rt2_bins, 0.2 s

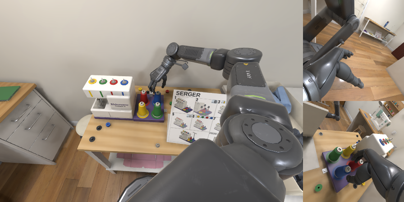R 449 -400 922, 1 1 -100, 4 100 1, 55, tips 15 12 124, 24 81 125, 6 82 125, -10 40 63, -21 39 57. L -82 334 540, -77 44 -47, 51 86 -3, 96, tips 15 12 123, 21 -106 124, 4 -106 125, -13 -107 122, -28 -104 102. Base. Head -37 49. Camera 60 -49 1419, 51 -40 -76, -61 -80 1

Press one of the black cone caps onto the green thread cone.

0 128 138 162 128 128 128 110 128 128 128 128 128 128 128 128 128 128 128 129 128 128 128 128 128 128 128 128 128 0 128 128 128 128 128 128 128 128 128 128 128 128 128 128 128 128 128 128 128 128
